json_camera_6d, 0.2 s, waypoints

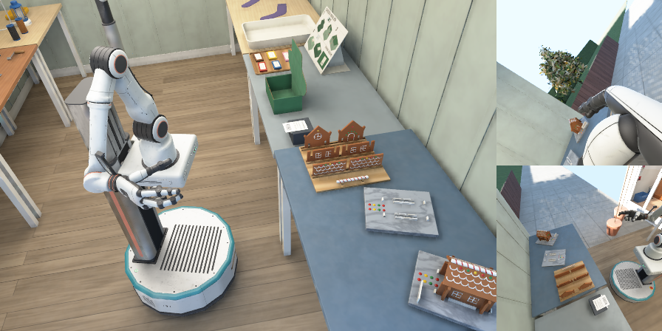R -262 42 1294, 94 -31 14, 32 65 -69, 136, tips 21 -16 175, 33 148 177, 9 149 178, -14 57 94, -30 55 86. Base. Camera 1218, -8 -73 -68
{"arm": {"position": [-0.262, 0.042, 1.294], "rotation": [-0.117, -0.694, -0.711, 0.318, 0.652, -0.689], "gripper": 0.136, "thumb": [0.021, -0.016, 0.175], "index": [0.033, 0.148, 0.177], "middle": [0.009, 0.149, 0.178], "ring": [-0.014, 0.057, 0.094], "little": [-0.030, 0.055, 0.086]}, "base": [0.000, 0.000, 0.000]}

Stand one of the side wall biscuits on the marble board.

{"arm": {"position": [-0.260, 0.042, 1.295], "rotation": [-0.114, -0.694, -0.711, 0.319, 0.652, -0.688], "gripper": 0.136, "thumb": [0.021, -0.015, 0.175], "index": [0.033, 0.148, 0.177], "middle": [0.009, 0.149, 0.178], "ring": [-0.015, 0.057, 0.094], "little": [-0.030, 0.056, 0.085]}, "base": [0.031, -0.004, 0.000]}
